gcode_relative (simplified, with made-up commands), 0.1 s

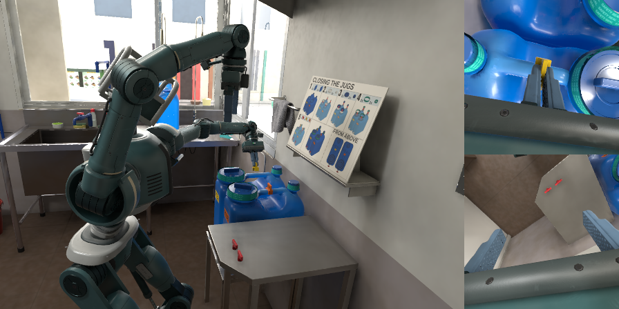R 352 -24 1316, 0 0 -100, 0 100 0, 110. L 410 610 938, 24 -56 -80, -92 -40 1, 5. Base. Camera 467 -880 1482, -12 94 -32, 99 14 6

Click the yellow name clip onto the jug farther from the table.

T2 G91 G1 X0.4 Y0.3 Z-0.2 A0.0 B0.0 C0.0 S0.0
